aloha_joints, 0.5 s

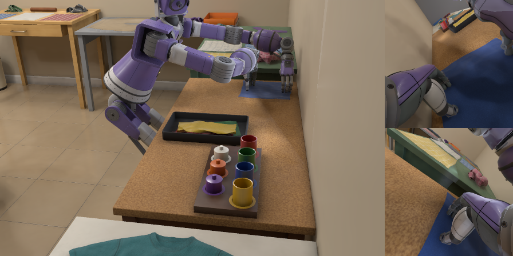R joints 106 15 -86 90 84 -53 -16, 471 128 817, 0 1 -100, 5 100 1, 50, tips 15 14 124, 21 79 125, 4 80 125, -13 79 122. L joints 110 20 -81 35 117 -74 -79, 653 120 817, 0 0 -100, -7 100 0, 50, tips 15 -14 124, 21 -79 125, 4 -79 125, -13 -80 121. Torso joints 346. Base. Camera 545 -1859 1541, -17 88 -44, 98 17 -2
[1.922, 0.346, -1.420, 0.610, 2.035, -1.283, -1.374, 0.52, 0.015, -0.014, 0.124, 0.021, -0.079, 0.125, 0.004, -0.079, 0.125, -0.013, -0.080, 0.121, 1.846, 0.270, -1.510, 1.575, 1.467, -0.922, -0.286, 0.52, 0.015, 0.014, 0.124, 0.021, 0.079, 0.125, 0.004, 0.080, 0.125, -0.013, 0.079, 0.122, 0.346, 0.000, 0.000, 0.000]

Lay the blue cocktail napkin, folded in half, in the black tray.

[1.912, 0.331, -1.416, 0.580, 2.033, -1.283, -1.394, 0.51, 0.015, -0.016, 0.124, 0.021, -0.078, 0.125, 0.004, -0.078, 0.125, -0.013, -0.078, 0.121, 1.835, 0.267, -1.513, 1.564, 1.462, -0.915, -0.295, 0.51, 0.015, 0.016, 0.124, 0.021, 0.078, 0.125, 0.004, 0.078, 0.125, -0.013, 0.078, 0.122, 0.345, 0.000, 0.000, 0.000]
